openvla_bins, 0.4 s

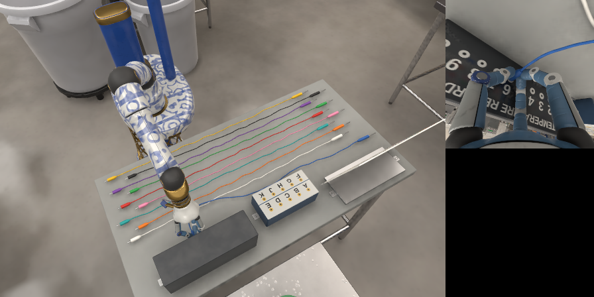R -97 290 1101, 22 80 56, 83 -45 32, 5, tips 0 -17 145, 8 5 143, -3 4 143. Base. Camera 2007, -4 -56 -83

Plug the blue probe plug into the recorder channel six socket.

129 131 126 128 128 128 41 128 131 124 125 126 123 131 126 123 128 128 128
